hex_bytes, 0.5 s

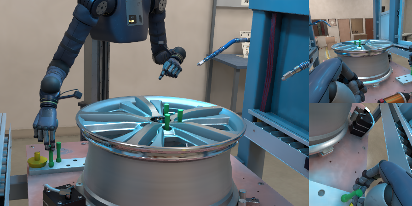R -341 552 1350, 0 100 0, 6 0 -100, 8, tips 15 34 124, 24 56 125, 7 57 125, -10 40 64, -21 39 58. L 48 380 1793, -52 69 -50, -27 43 86, 0, tips 21 -44 80, 17 -47 124, 6 -44 74, -10 -40 66, -22 -39 60. Base. Camera 648, 1 27 96, 100 -5 0

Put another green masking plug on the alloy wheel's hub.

7EB7E43F572A799890FFF7F77EB80B7F67F27FA7F67F27FD8027FE7C67FA8087E0800800800800800800FFF800800800800800800800800800800800800800800800800800800
